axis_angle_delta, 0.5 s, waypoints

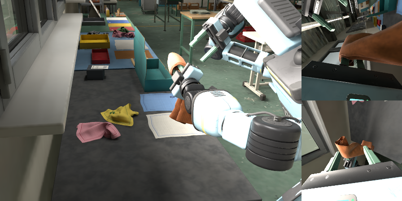R 455 -110 431, 67 37 -64, -57 -30 -77, 70. L 535 -27 394, 33 -92 24, 51 -4 -86, 14. Base. Camera 553 1015 710, 6 -92 -40, -100 -7 2

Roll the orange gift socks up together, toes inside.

right position: 0.0 0.0 0.0
left position: 0.2 0.2 -0.8; rotation: -0.12 0.98 -0.17 19.9; gripper: 1.4
base: 0.0 0.0 0.0
